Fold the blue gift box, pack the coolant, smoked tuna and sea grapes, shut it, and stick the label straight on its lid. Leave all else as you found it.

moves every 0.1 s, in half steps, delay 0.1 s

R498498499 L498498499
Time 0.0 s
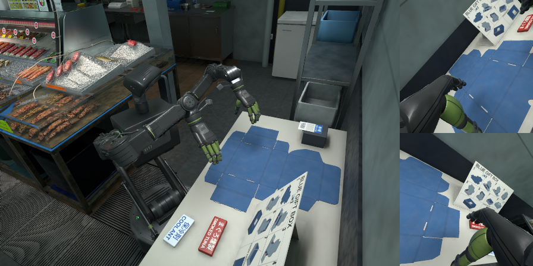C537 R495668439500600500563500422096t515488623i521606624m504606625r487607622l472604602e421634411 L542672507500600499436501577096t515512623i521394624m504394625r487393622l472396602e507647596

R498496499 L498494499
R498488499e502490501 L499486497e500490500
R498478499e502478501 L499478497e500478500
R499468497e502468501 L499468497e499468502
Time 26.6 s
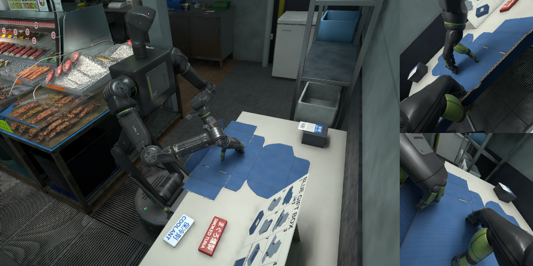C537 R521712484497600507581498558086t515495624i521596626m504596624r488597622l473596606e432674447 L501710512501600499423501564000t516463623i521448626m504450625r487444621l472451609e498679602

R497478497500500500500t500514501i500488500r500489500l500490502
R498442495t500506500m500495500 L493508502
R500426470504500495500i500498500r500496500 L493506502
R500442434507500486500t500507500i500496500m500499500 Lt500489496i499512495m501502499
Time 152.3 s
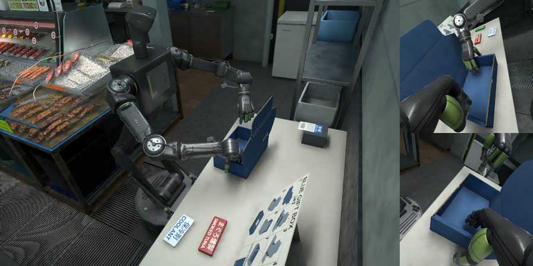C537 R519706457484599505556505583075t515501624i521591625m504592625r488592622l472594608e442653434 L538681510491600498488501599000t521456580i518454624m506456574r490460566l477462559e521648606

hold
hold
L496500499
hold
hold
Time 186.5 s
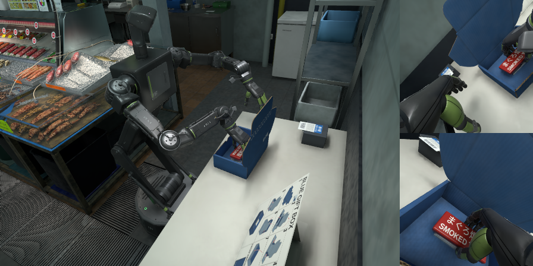C537 R535706483500600500584501446052t516513625i521580626m504580625r487579622l472577609e452661452 L559678539500600500430500572086t515504625i521402626m504403625r487402621l473403606e515640627

R496502499t499509499i500494499r501498500
Rt500503500i500498500m500499500r500499500
Rt500499500i500501500m500501500r500501500l500501500
Rt500497500i500504500m500504500r500503500l500504500
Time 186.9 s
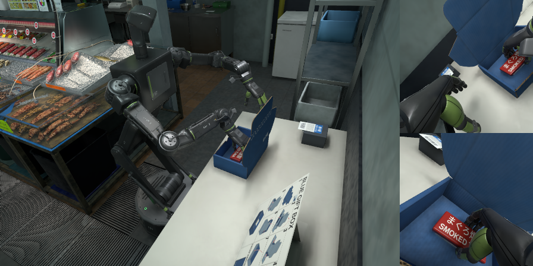C537 R535708483500600500584500446052t515512625i521580625m504580625r487579622l472577609e451662452 L559678539500600500430500572086t515504625i521402626m504403625r487402621l473403606e515640627

Rt500495500i500506500m500506500r500506500l500506500
Rt500494500i500507500m500506500r500508500l500512500
Rt500496500
Ri500502500
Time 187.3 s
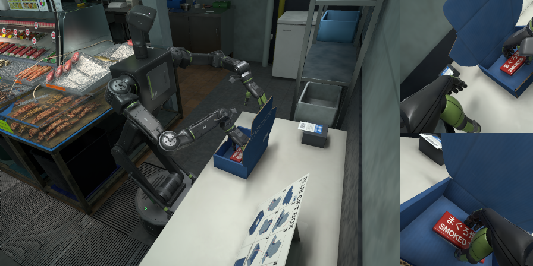C537 R535708483500600500584500446063t515508625i521585626m504585625r487584622l472584610e451662452 L559678539500600500430500572086t515504625i521402626m504403625r487402621l473403606e515640627

hold
hold
R498498499
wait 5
R496498499
hold
hold
hold
R496480499t500497500i500503500m500504500r500504500l500504499 L483498517500502500500
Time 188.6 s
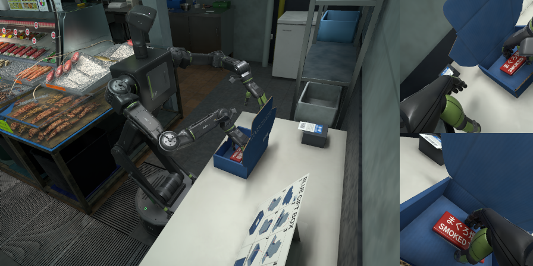C537 R535708483500600500584500446066t515506625i521588626m504587625r487588622l473589609e451662452 L559678539500600500430500572086t515504625i521402626m504403625r487402621l473403606e515640627

R496458499 L470500536500504500500
R496428501 L465502545500506500500
R490412499 L465502545500506500500
R469420487500488500500 L466502543500506500500
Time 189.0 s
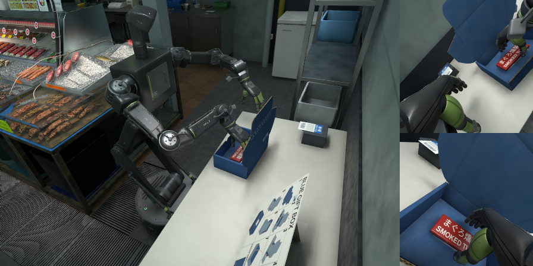C537 R535700483500600500584500446072t515503625i521590626m504590625r487591622l473593608e452660451 L555678545500600500432500574086t515504625i521402626m504403625r487402621l473403606e511637634

R442438471500476500500e466478439 L466502541500506500500
R425460461500470500500e444482425 L465502541500506500500
R418474456500466500500 L464500542500506500500
R415480457499464502500 L465502545500506500500
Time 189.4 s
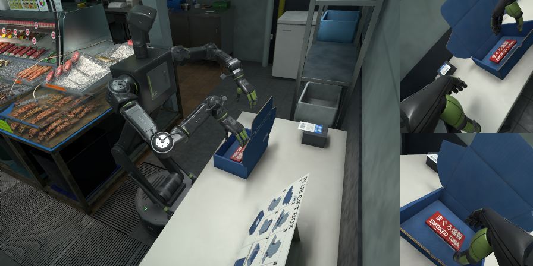C537 R525686478501600500591499458072t515503625i521590626m504591625r487592622l473593608e445655439 L548679555501600500436501577086t515504625i521402626m504403625r487402621l473403606e503630644

R415480459499464502500 L467502546500506500500
R415482457502464501500 L468504544501506503500
R423482460502466501500 L469502540501506503500
R452488475500480500500 L479500522
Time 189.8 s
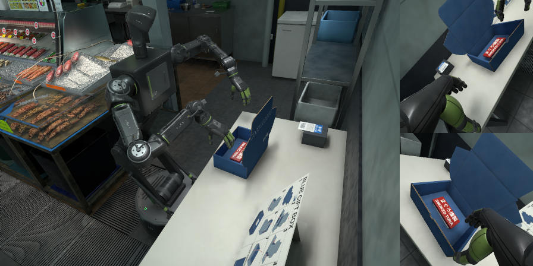C537 R506682469500600500599500484072t515503625i521590626m504591625r487592622l473593608e425652424 L541680565500600500440500580086t515504625i521402626m504403625r487402621l473403606e494620652

L491498507
L500500500500500500500
hold
hold
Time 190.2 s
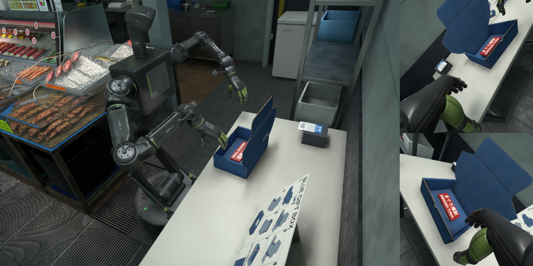C537 R500680466500600500600500493072t515503625i521590626m504591625r487592622l473593608e418650421 L539681568500600500441500581086t515504625i521402626m504403625r487402621l473403606e492616654

hold
hold
R496498499 L496496499
R496500499 L496496499
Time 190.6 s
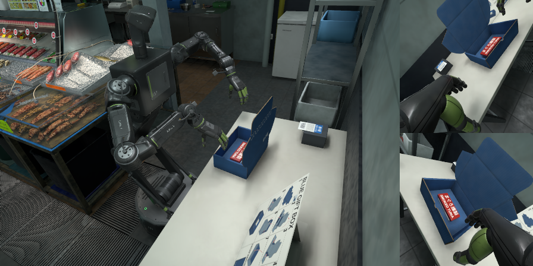C537 R500680466500600500600500493072t515503625i521590626m504591625r487592622l473593608e418650421 L539681568500600500441500581086t515504625i521402626m504403625r487402621l473403606e492616654

hold
R496498499
hold
hold
B501497500
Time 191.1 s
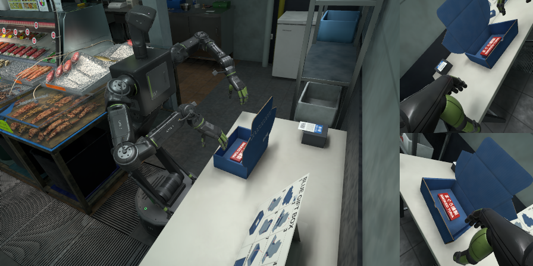C537 R500681466500600500600500493072t515503625i521590626m504591625r487592622l473593608e418650421 L539681568500600500441500581086t515504625i521402626m504403625r487402621l473403606e492616654

B504490500
B508478501
R496500492502500501500 B511467502
B515457502
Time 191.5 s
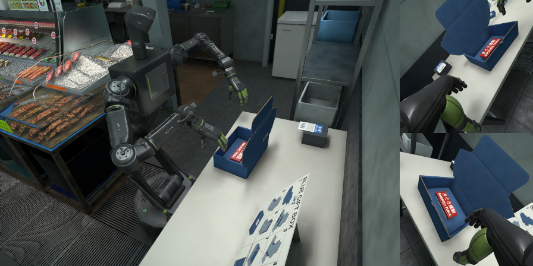C537 R499680461500600499600500493072t515503625i521590626m504591625r487592622l473593608e417650416 L538681563500600500441500580086t515504625i521402626m504403625r487402621l473403606e491616649

B518449502
R499500496 B520444502
B521440502
B522439502
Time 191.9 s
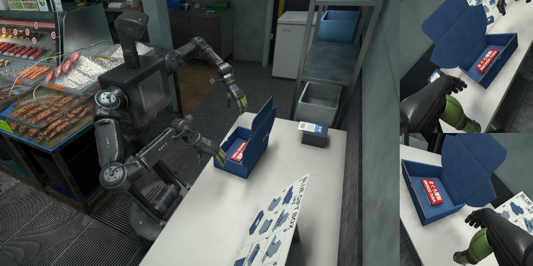C537 R496681436500600500600500494072t515503625i521590626m504591625r487592622l473593608e414650393 L533680538500600500440500580086t515504625i521402626m504403625r487402621l473403606e487616628

B521440502
B520444502
B518449502
B516456502
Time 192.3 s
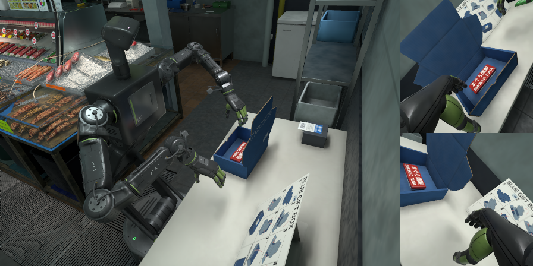C537 R492681410500600500600500495072t515503625i521590626m504591625r487592622l473593608e411650366 L529680512500600500440500580086t515504625i521402626m504403625r487402621l473403606e481616601

B512466501
B508476501
B504487501
hold
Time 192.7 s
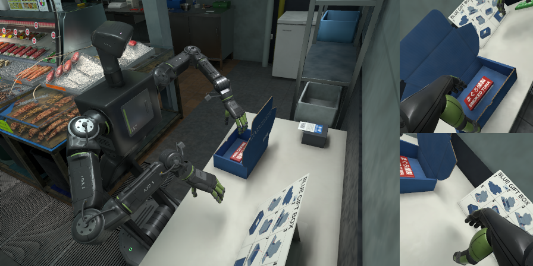C537 R490681395500600501600500495072t515503625i521590626m504591625r487592622l473593608e409650350 L526680498500600501439499579086t515504625i521402626m504403625r487402621l473403606e478615585

hold
hold
hold
hold
